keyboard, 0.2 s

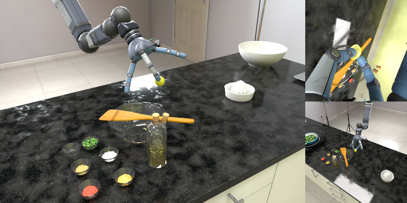R 6 340 790, 49 73 -47, -9 -49 -87, 9, tips 0 -12 147, 115 0 128, 0 13 148, -116 0 128. Base. Camera 512, -2 48 88, 100 3 0

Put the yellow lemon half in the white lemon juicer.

> d36 f2 w30 i1 q3 x9
